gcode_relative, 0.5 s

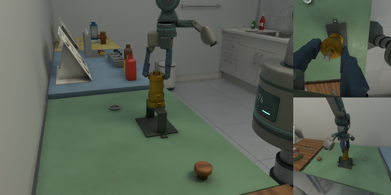R 516 -41 200, -1 -1 -100, -98 18 0, 58. Base. Camera 639 796 443, -7 -93 -36, -100 7 0

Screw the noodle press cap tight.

G91 G1 X21.9 Y20.8 Z-0.5 A0.0 B-0.1 C-63.2 S47.1
